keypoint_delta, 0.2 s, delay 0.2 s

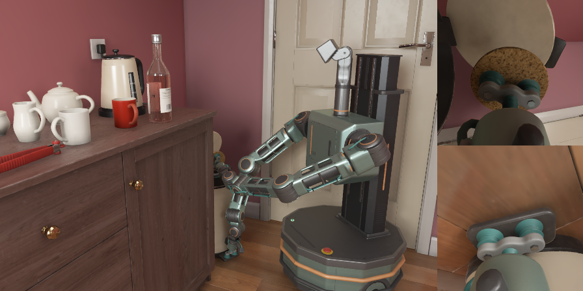R 49 1119 1829, -19 96 22, -78 -1 -62, 0. L -20 599 1873, -37 -23 90, 28 -95 -12, 0. Camera 1133, 0 27 96, 100 1 0

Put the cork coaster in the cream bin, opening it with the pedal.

R504503495499500500500500500 L492496511510502512493580503
